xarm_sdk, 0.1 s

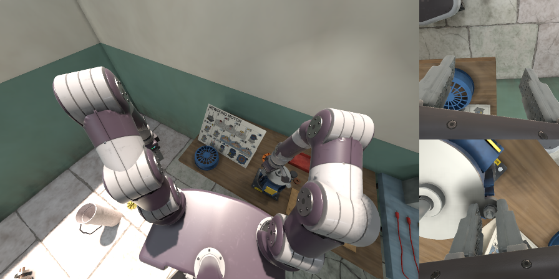R 369 -196 196, 0 0 -100, -61 79 0, 21. L 269 378 297, 0 0 -100, 47 88 0, 80. Base. Camera 11 20 914, 55 16 -82, 27 -96 0
right.set_servo_cartesian([369.0, -196.3, 195.9, 179.9, 0.1, -142.4])
right.set_gripper_position(188)
left.set_servo_cartesian([269.5, 378.2, 297.2, 179.9, 0.2, 151.9])
left.set_gripper_position(723)
base.move(0.0, 0.0, 0.0)

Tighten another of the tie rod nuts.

right.set_servo_cartesian([369.0, -196.2, 196.3, 180.3, 0.1, -113.0])
left.set_servo_cartesian([269.3, 378.2, 297.3, 179.8, 0.2, 151.9])
